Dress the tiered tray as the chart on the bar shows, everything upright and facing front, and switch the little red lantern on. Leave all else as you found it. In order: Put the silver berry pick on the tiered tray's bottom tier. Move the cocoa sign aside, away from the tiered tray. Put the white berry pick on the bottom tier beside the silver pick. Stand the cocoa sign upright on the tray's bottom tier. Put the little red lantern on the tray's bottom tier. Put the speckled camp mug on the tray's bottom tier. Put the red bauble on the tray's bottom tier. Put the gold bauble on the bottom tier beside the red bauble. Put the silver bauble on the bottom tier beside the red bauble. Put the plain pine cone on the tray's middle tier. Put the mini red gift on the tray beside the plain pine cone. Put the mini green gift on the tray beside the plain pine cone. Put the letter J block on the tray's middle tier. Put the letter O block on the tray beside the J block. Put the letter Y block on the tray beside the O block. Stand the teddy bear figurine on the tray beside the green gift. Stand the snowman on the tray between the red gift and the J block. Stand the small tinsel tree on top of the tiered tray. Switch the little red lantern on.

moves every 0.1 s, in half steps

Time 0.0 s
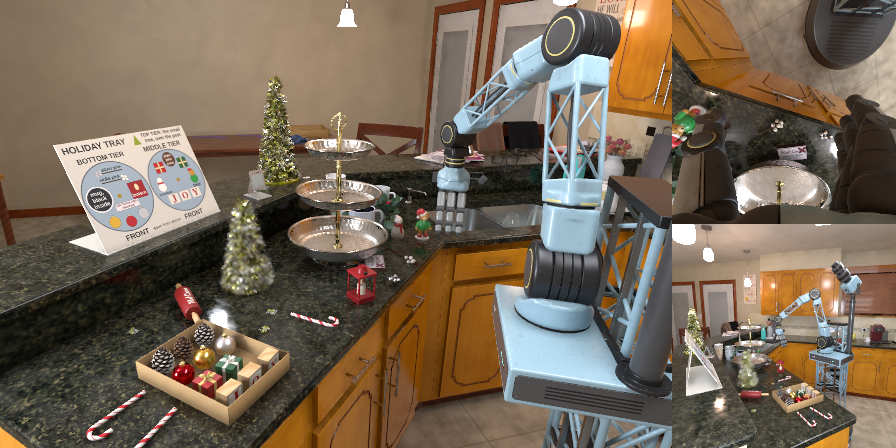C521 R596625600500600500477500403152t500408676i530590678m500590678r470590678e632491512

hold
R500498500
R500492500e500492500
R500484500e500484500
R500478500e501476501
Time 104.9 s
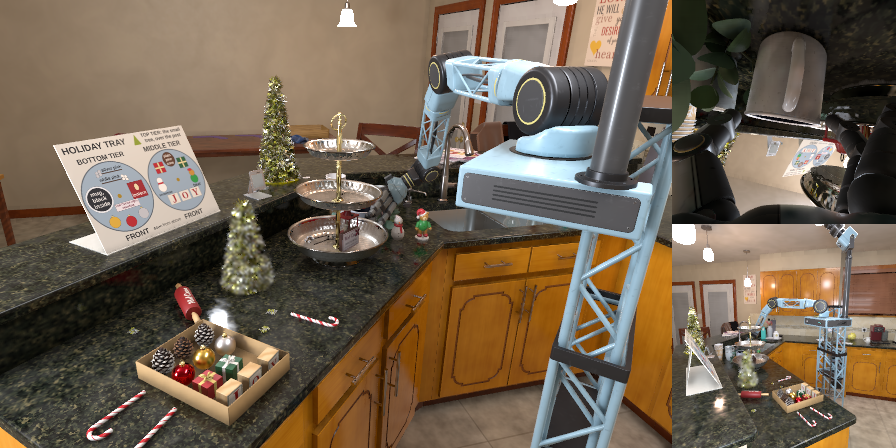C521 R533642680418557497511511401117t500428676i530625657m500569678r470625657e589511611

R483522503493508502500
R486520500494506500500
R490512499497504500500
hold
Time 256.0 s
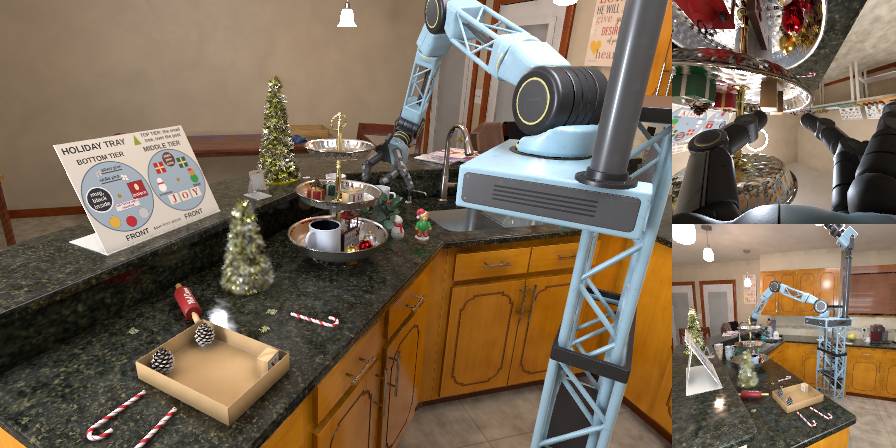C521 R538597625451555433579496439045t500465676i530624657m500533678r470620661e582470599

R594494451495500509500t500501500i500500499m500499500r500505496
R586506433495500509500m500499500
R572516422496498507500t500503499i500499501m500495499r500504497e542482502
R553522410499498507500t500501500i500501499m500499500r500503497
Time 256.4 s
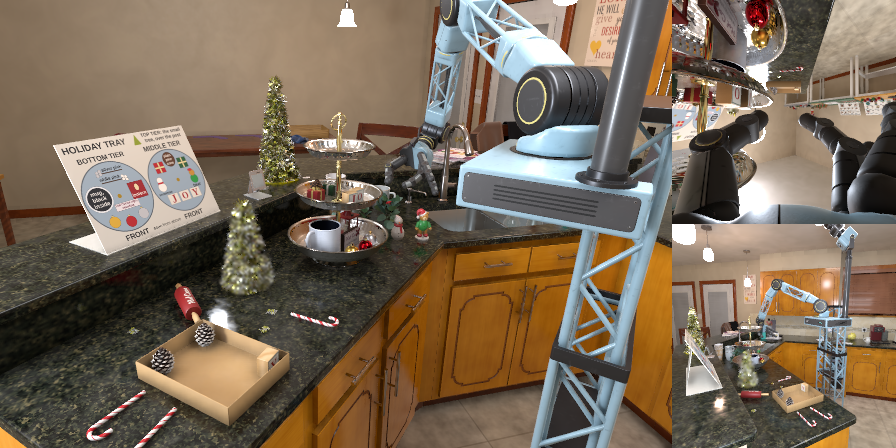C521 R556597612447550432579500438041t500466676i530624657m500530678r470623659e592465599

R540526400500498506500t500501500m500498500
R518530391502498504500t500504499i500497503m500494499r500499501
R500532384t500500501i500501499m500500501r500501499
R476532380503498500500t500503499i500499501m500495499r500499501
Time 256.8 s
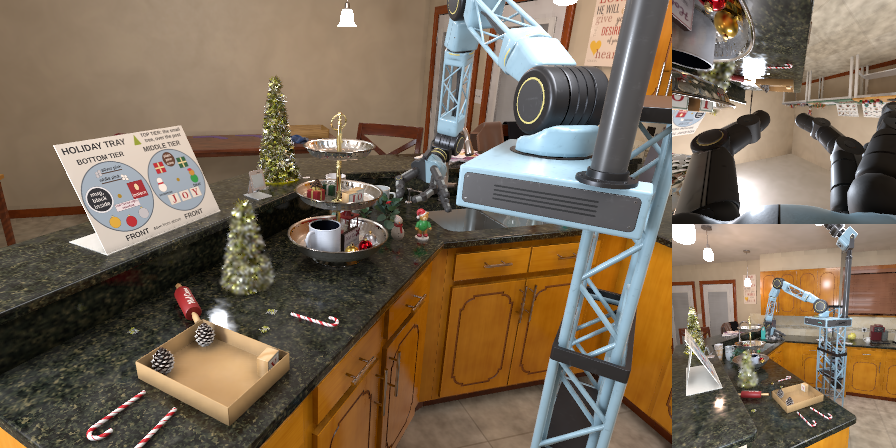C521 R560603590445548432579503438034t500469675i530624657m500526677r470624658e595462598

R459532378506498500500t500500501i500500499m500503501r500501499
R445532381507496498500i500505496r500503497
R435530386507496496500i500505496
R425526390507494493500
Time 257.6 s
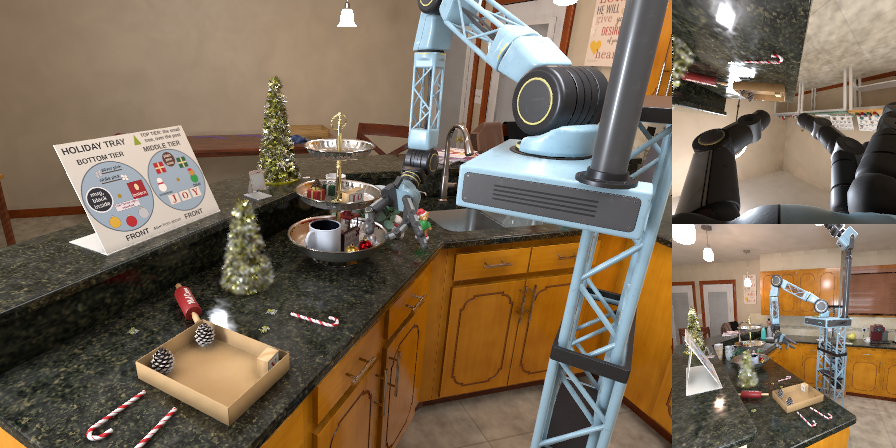C521 R535615546452557433583504444036t500469676i530625657m500529678r470622659e572460590

R414518399505492491500
R413516397505492491500
R410518398507492493500
R413518397507492496500
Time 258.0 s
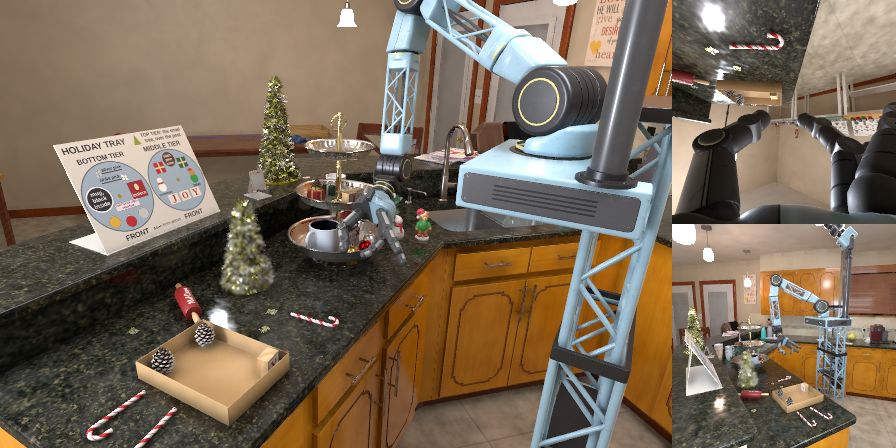C521 R518619525460563433586501449036t500469676i530625657m500529678r470622659e556462582

R414520399507494496500
R413524400506494497500
R413528400506494497500
R414534402e428546462
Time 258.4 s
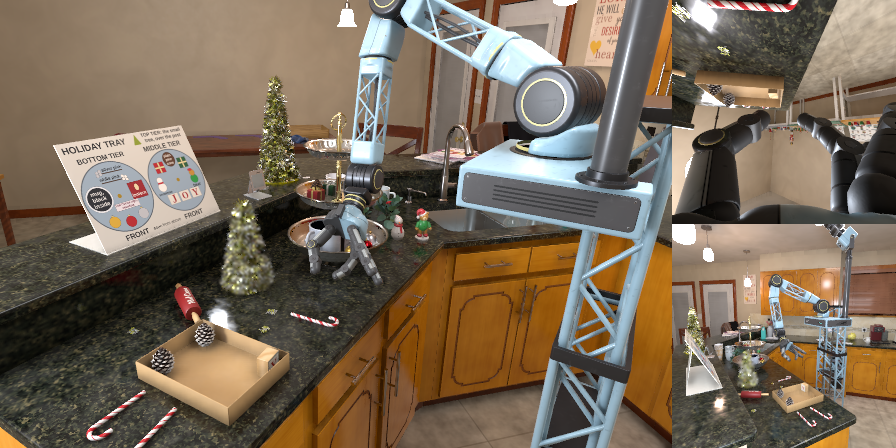C521 R500624504466567433589500455036t500469676i530625657m500529678r470622659e539467572

R416540403504498498500e431554462
R418548406503498500500e430562461
R419554409503498500500e430566455
R426558413503498500500e432570452
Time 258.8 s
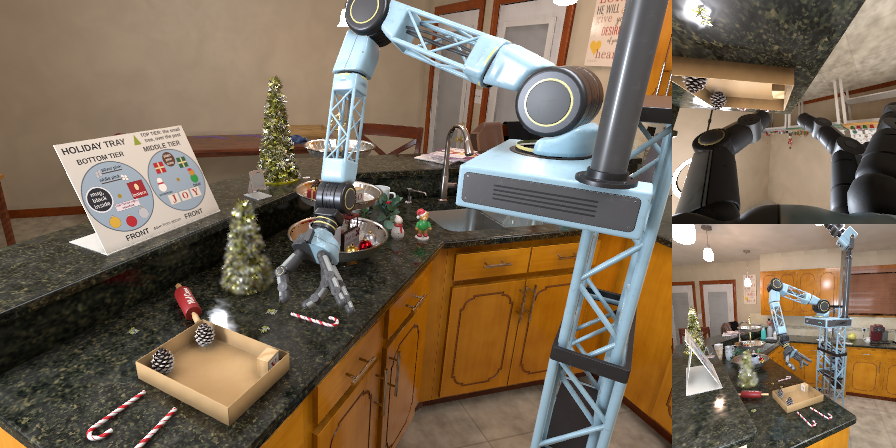C521 R481635481469569434590499457036t500469676i530625657m500529678r470622659e524480563

R437560424504498498500e439568451
R455552440
R471542461
R487524482501500501500
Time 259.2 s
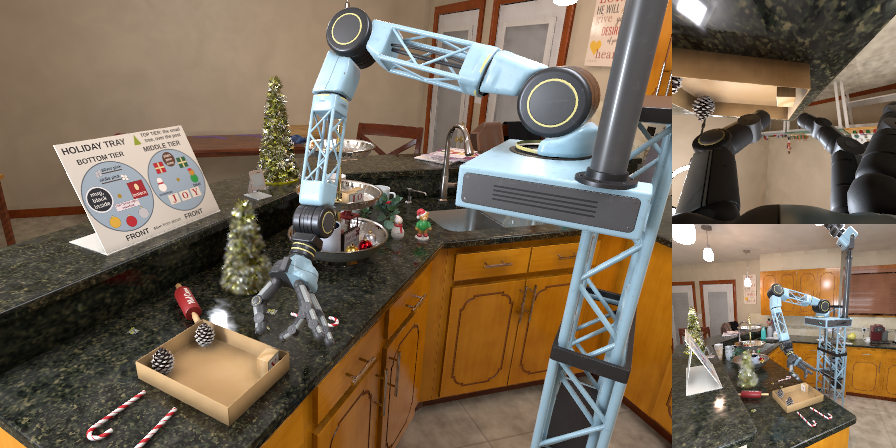C521 R471646467471570435591499459036t500469676i530625657m500529678r470622659e514492555

hold
hold
hold
hold
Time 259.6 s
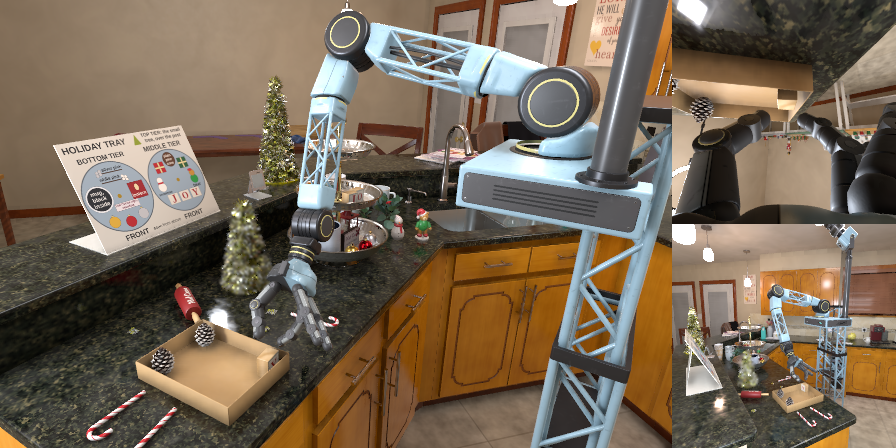C521 R470647467471570435591500459036t500469676i530625657m500529678r470622659e513493554

hold
hold
R496514490500498500500
R492528482
R494532480501498499500
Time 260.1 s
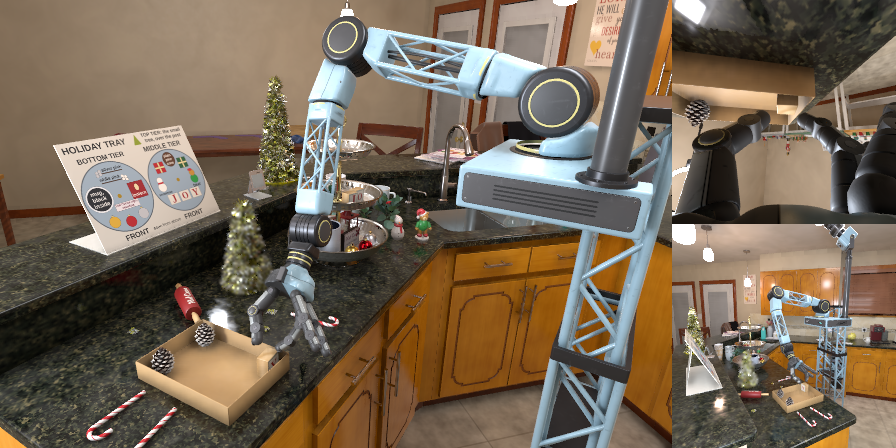C521 R469651464472570435592499460036t500469676i530625657m500529678r470622659e511496553

R498524484501498499500
R501518487501498499500
R501514490
hold
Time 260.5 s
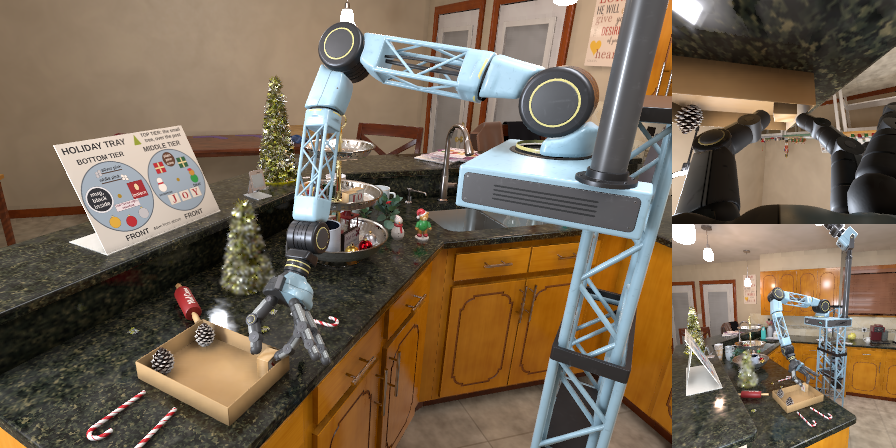C521 R469654462473571435592499461034t500469676i530625657m500527677r470622659e509499550

R501506499500498500500
R501504499t500504500m500498501r500502498
Rt500506500m500497501
Rm500497501
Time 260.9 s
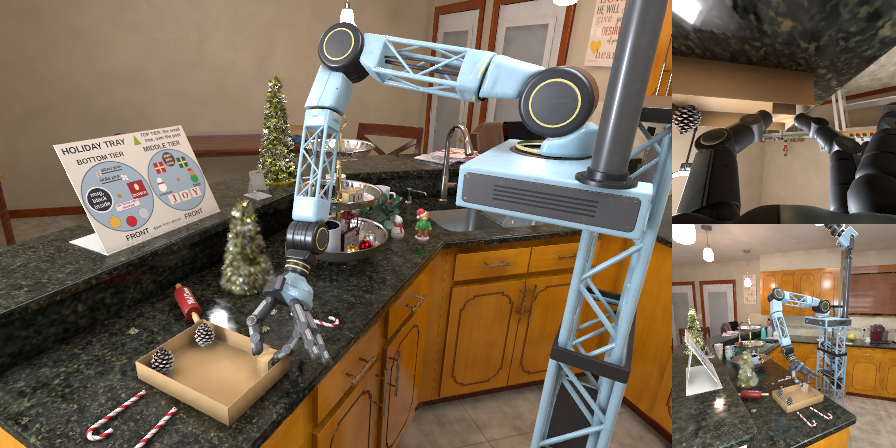C521 R469654462474571434592498462028t500472676i530625657m500524677r470621660e509500550

Rt500506500m500497501r500503497
Rt500502499i500499501m500498500
Rt500505498i500496503m500493498r500501499
Rt500508497i500493506m500488496r500496503
Ri500493506m500488496r500493506
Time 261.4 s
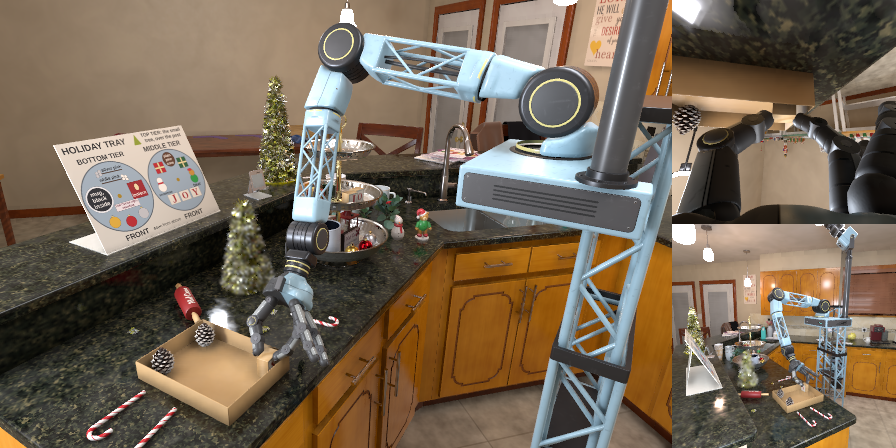C521 R469654462474571434592499462025t500474676i530620661m500522677r470617664e509500550

R499502501t500509497i500492506m500487496r500493506
R497502503i500492506r500495504
R492502506i500492506r500495503
R486502509i500492505r500497502
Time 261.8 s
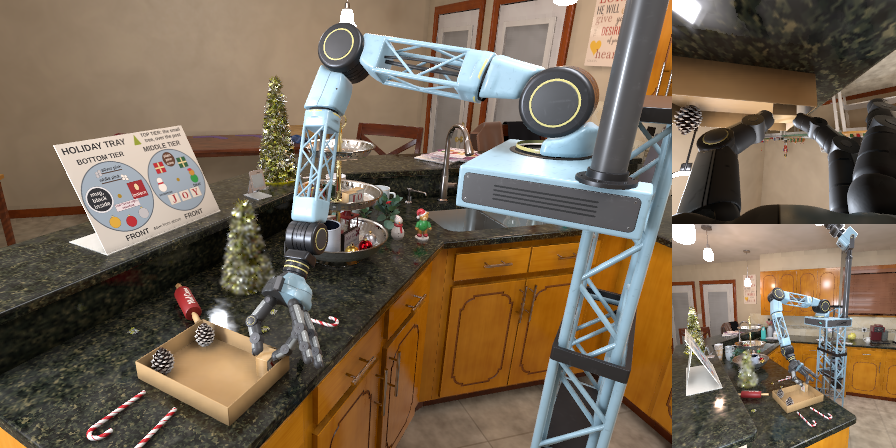C521 R469654462474571434592499462025t500474676i530612667m500522677r470610669e509500550

R482500510i500492505r500498501
R482500510r500496503
R487500507t500504499i500500501m500494498r500498501
R493500504t500501500i500504498m500499500r500501499e502504504
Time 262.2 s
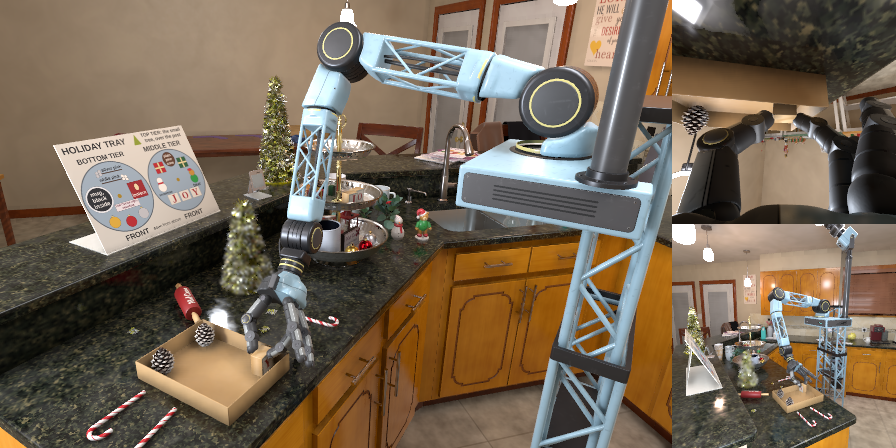C521 R466654464474571434592499462025t500474676i530605672m500523677r470607671e509499549

Rt500499500m500501500r500502498
hold
Rt500499500i500501499m500500499r500506496
Rt500498500m500501500
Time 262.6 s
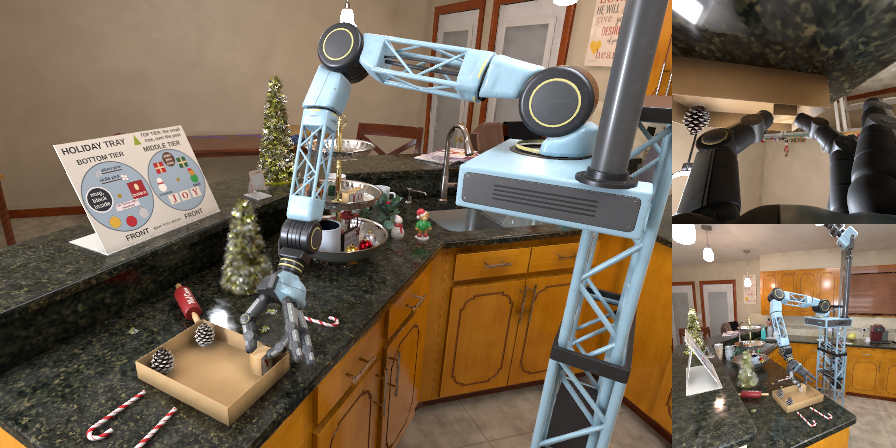C521 R465654464474571434592499462028t500473676i530609670m500525677r470604673e509500550

Rt500496500m500503500
hold
Rt500498500i500502498r500506496
Ri500509494r500513490
R500502500t500499500i500512491m500501500r500512492
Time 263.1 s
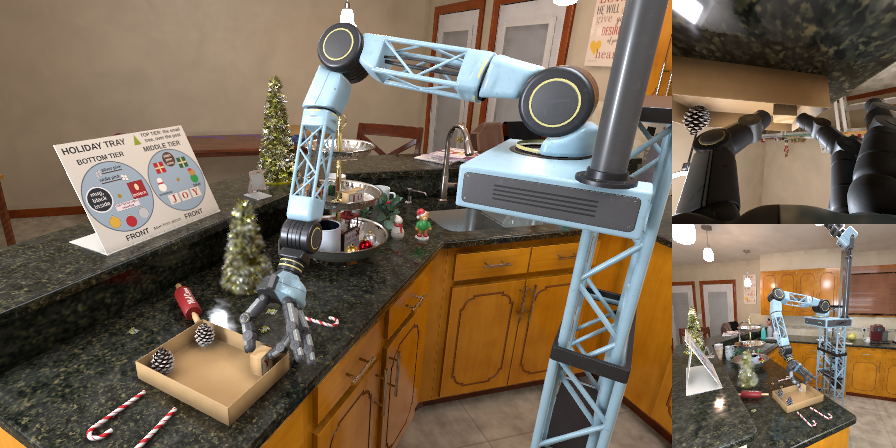C521 R465654464474571434592499462034t500470676i530610669m500527678r470606672e509500550

R501508501498502496500i500511491m500501500r500510493
R501510501i500507494m500501500r500513490
R500508500i500505496
R500504500499500499500
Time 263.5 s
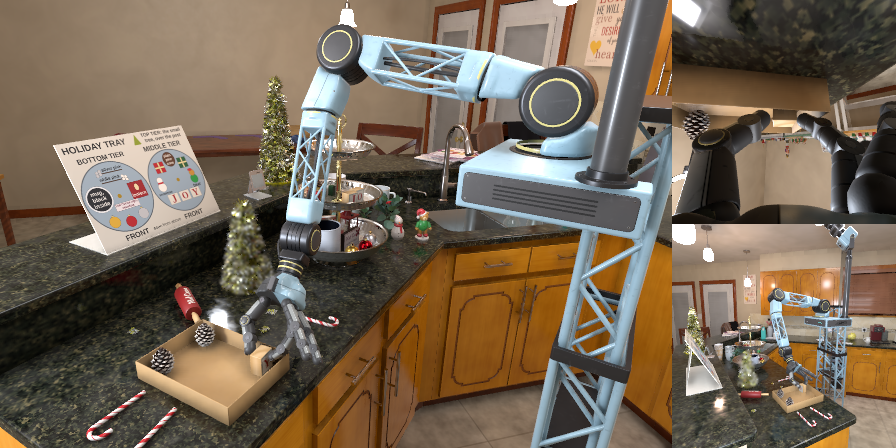C521 R465656464475571434592497461036t500469676i530623658m500528678r470621660e508501549

Ri500501499
Rr500502498
Rr500501499
Rt500504500m500497500
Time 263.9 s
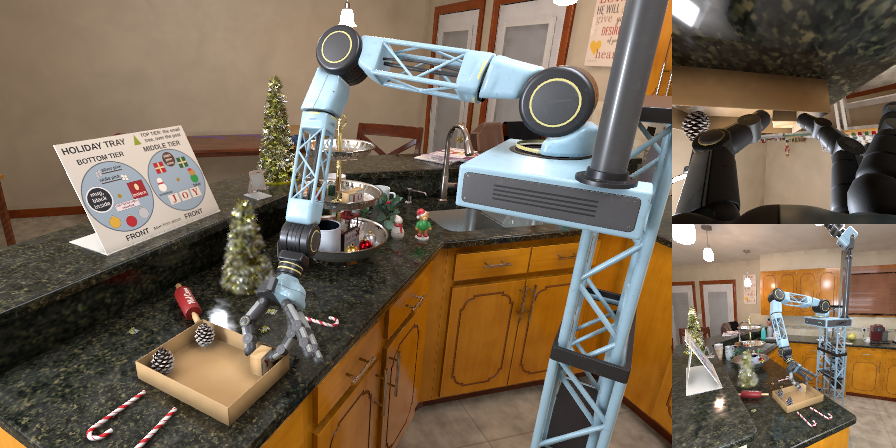C521 R465656464475571434592496461036t500469676i530624657m500528678r470624657e508501549

Rt500507500m500494500
Rt500510500m500491500
Rt500501500m500499500
Rt500503498i500498502m500495498r500498502
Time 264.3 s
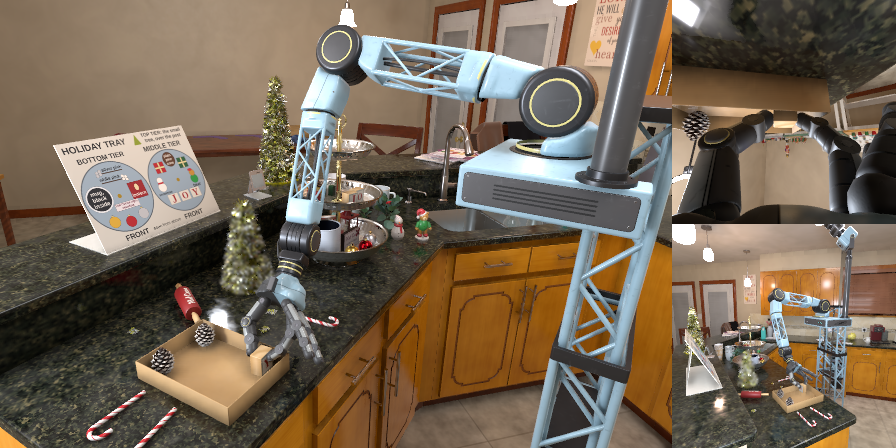C521 R465656464475571434592496461028t500474676i530624657m500525678r470624657e508501549

Rt500505497i500493506m500490496r500493506
Rt500508497m500487496
Ri500492506r500492506
Rt500508498i500492506r500492506
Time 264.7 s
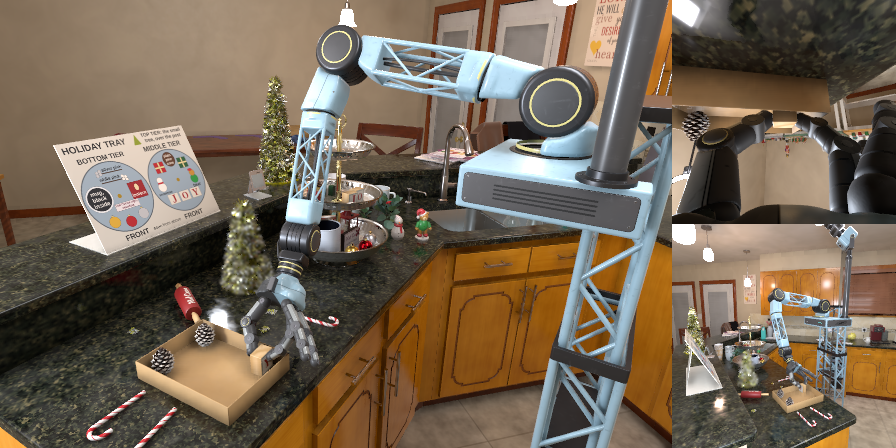C521 R465656464475571434592496461025t500475675i530616664m500523677r470616664e508501549

Ri500492506r500492506
R497494497i500492505r500492505
R491482492499502499500i500492505r500492505
R488470486497502500500i500492505r500492505
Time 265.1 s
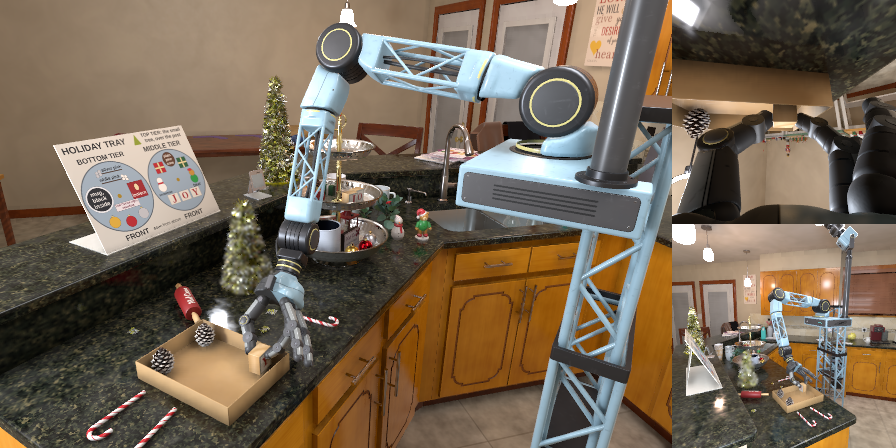C521 R464654463475570433592495460025t500475675i530606671m500523677r470606670e508500548

R491460483496502502500i500492505r500492505
R493466487i500493504r500492504
R496482496
R499496499
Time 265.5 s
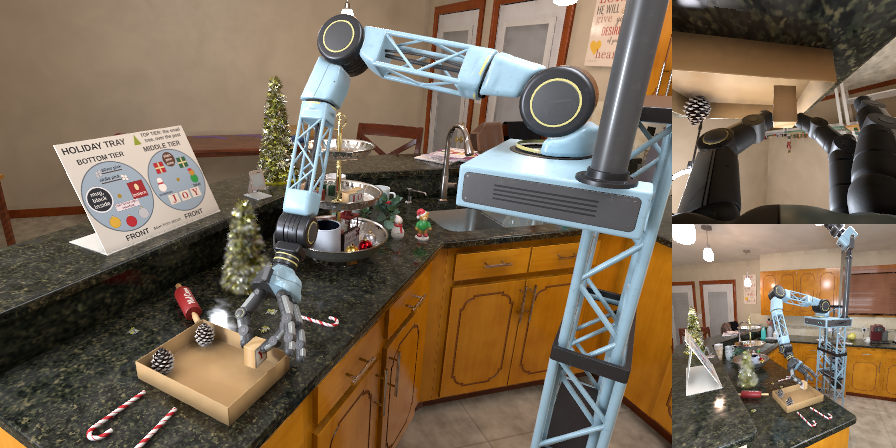C521 R463649461474569433591496460025t500475675i530599675m500523677r470598675e509496548

Ri500498500r500497501
hold
R506486503499500501500i500498501r500498501
R510460507496502502500i500498501
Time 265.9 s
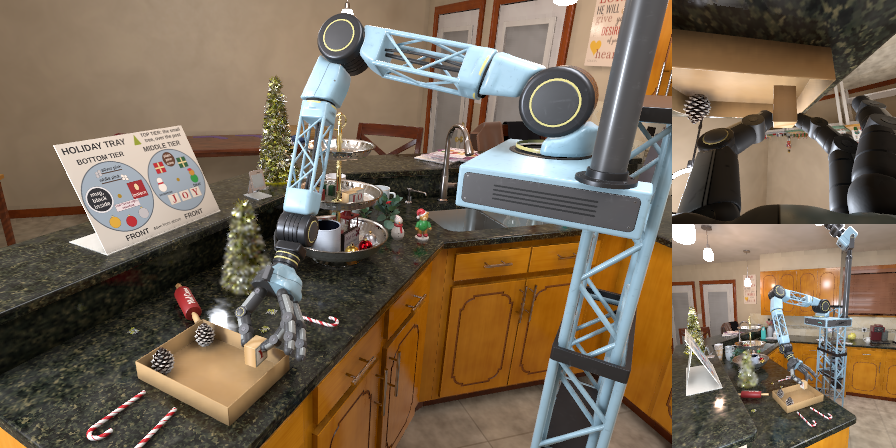C521 R463647461473569432591496460025t500475675i530597675m500523677r470595676e509495548

R525436521494502503500
R542422540496502504500e548432545
R559420559497502503500e561422552
R571424576499502501500e569416552
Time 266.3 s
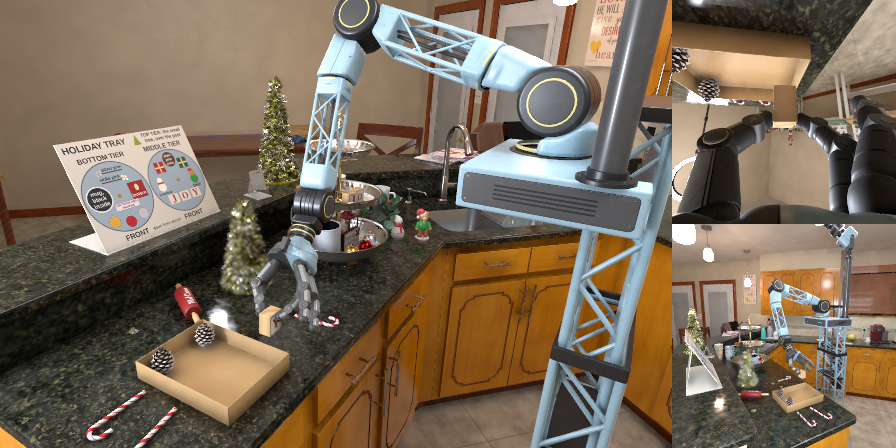C521 R472631471470567432590497458025t500475675i530595676m500523677r470595676e518482556

R580430584499502501500
R584438588499502501500
R589446593499502501500
R591454595499504501500
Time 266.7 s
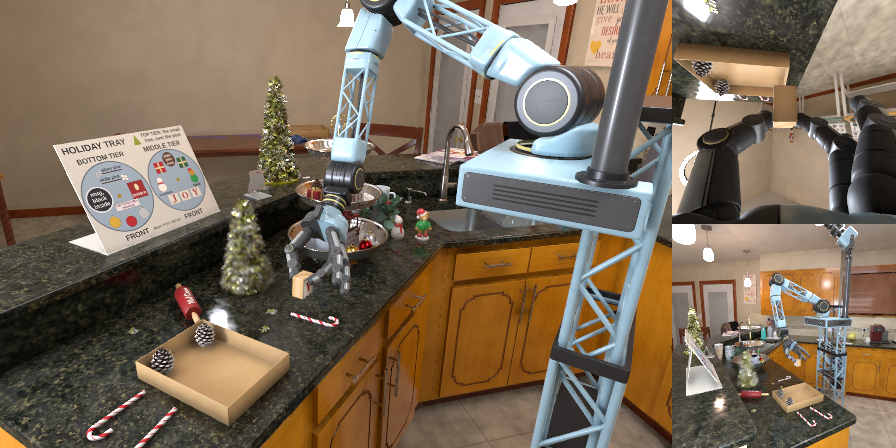C521 R487620487468566432590498456025t500475675i530595676m500523677r470595676e534465566

R591462595497504503500
R594468598497504503500e586460546
R596474599496506504500
R594480601496506504500
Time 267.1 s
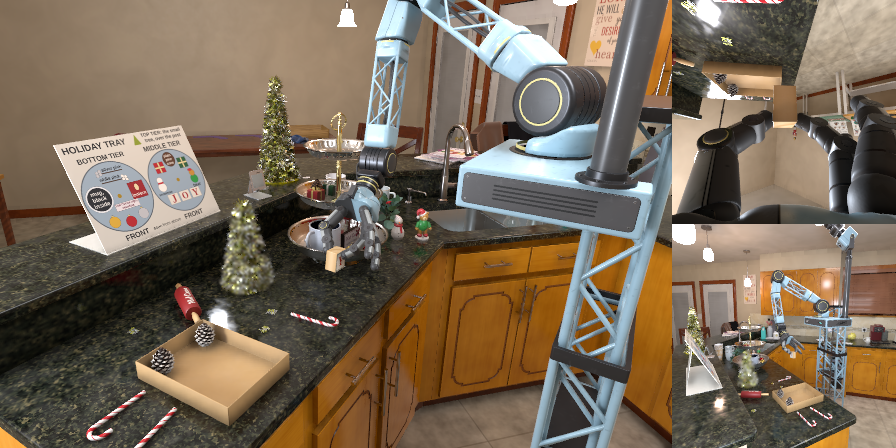C521 R509612509462564433587500451025t500475675i530595676m500523677r470595676e552456575

R596484599494506506500
R594486601496508507500
R596488602495510509500
R596488605493508510500
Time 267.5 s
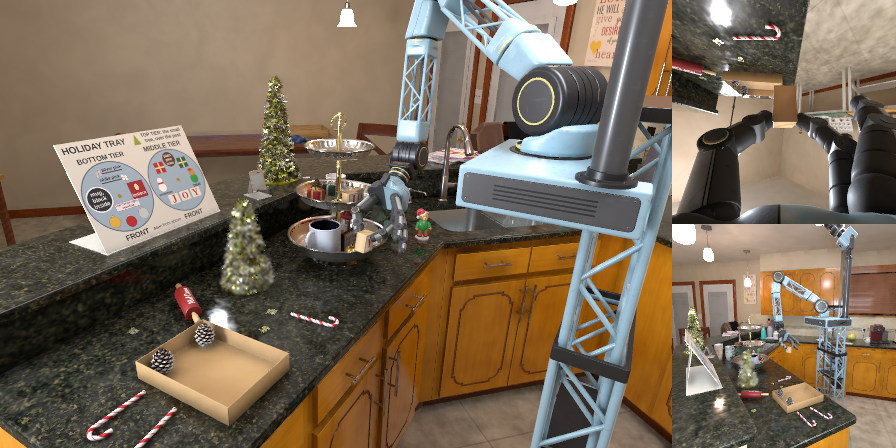C521 R528608530454559434583504445025t500475675i530595676m500523677r470595676e570453584

R593488605492508509500
R589488607492508509500
R583486610492508509500
R581484613492506509500e571508527
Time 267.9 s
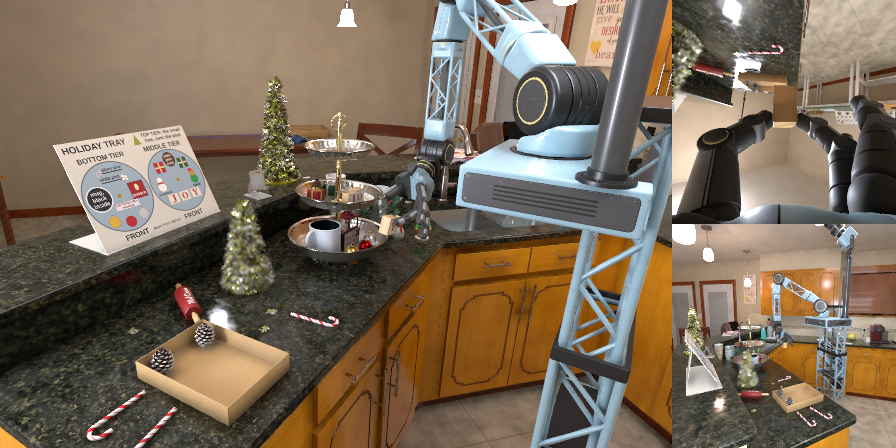C521 R545605553446553434580506440025t500475675i530595676m500523677r470595676e586453591

R574480617493504507500e563508521
R565476620493502504500e550510517
R551472623493500504500
R539470628493498502500
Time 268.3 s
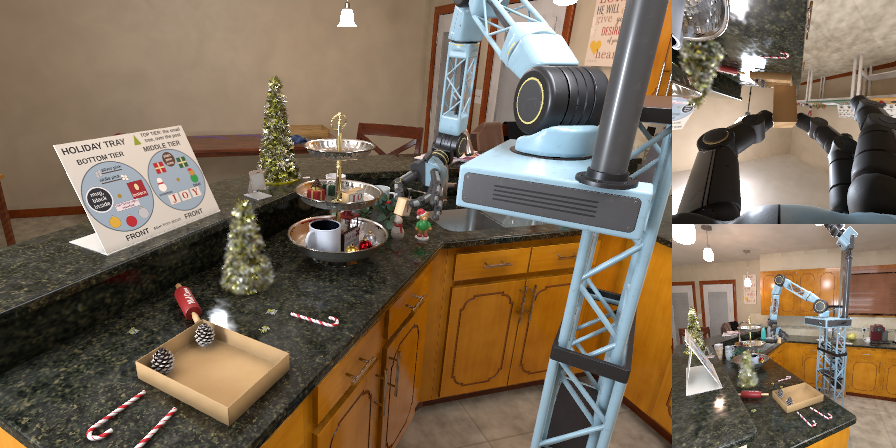C521 R558599577443548433579507438025t500475675i530595676m500523678r470595676e597454594

R522466631496496499500
R505462631498496496500
R485462629500496494500
R466464625503496494500
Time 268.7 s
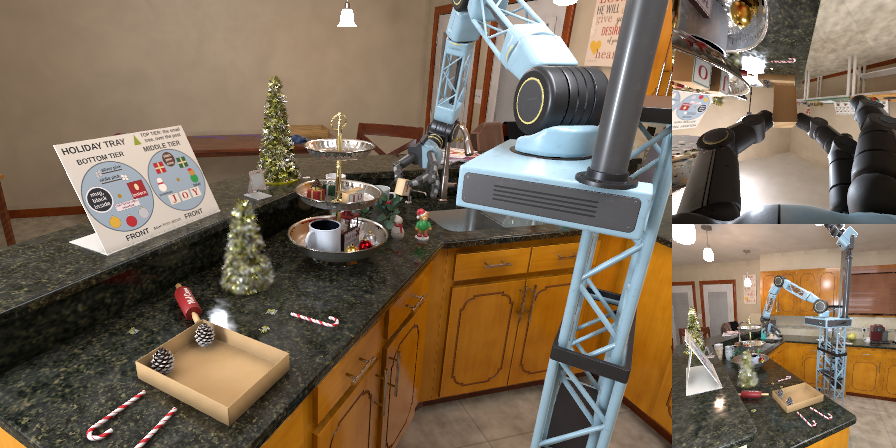C521 R559592601446548431580504440025t500475675i530595676m500523677r470595676e597457595

R446470617504496493500
R431476608505496491500
R419488594508496491500
R411502581511496491500e454538508
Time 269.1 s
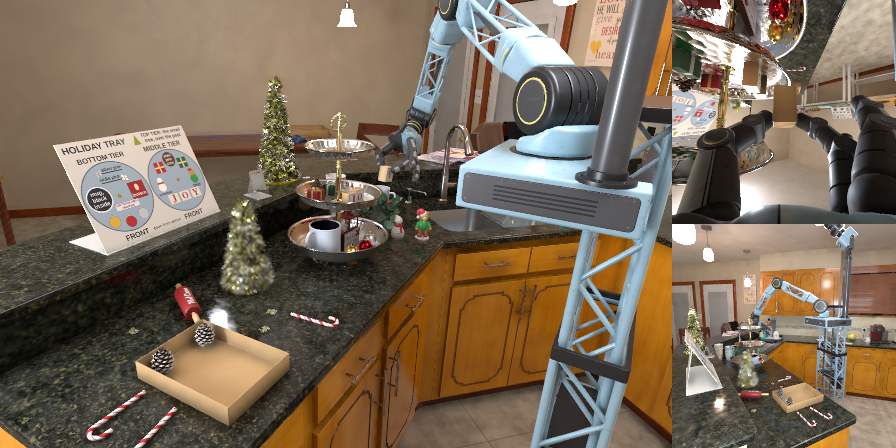C521 R544587625453555431583501444025t500475675i530595676m500523678r470595676e589462597

R412518563511498491500
R421532546511498491500
R433546521510498493500
R450556500508498494500
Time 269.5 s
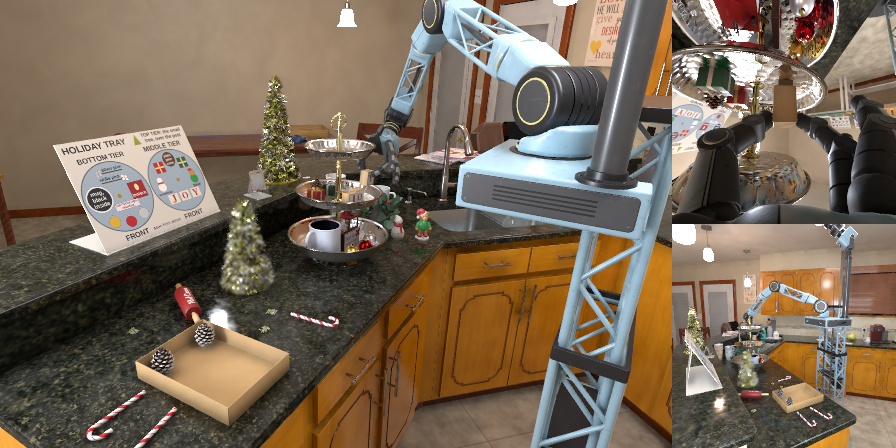C521 R530595633458562433584499446025t500475675i530595676m500523678r470595676e579471598

R470554482507498496500
R484544474
R494528478
R498512487
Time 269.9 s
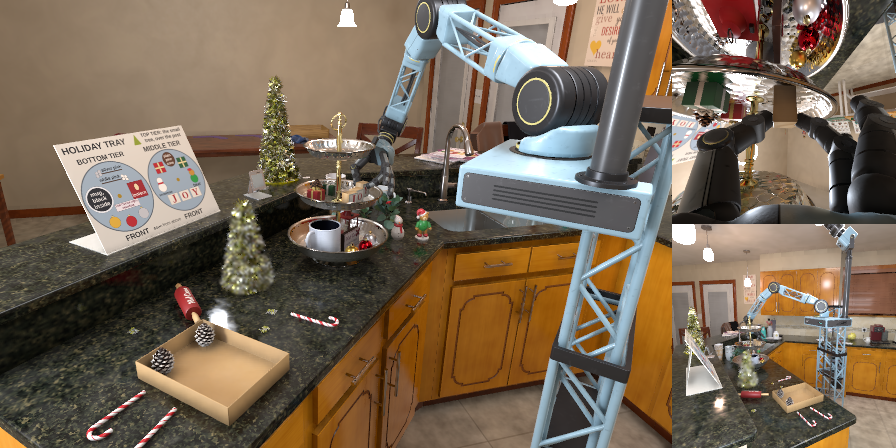C521 R527602629460564434585499447025t500475675i530595676m500523678r470595676e575474598

hold
hold
hold
R500502500
R500504500
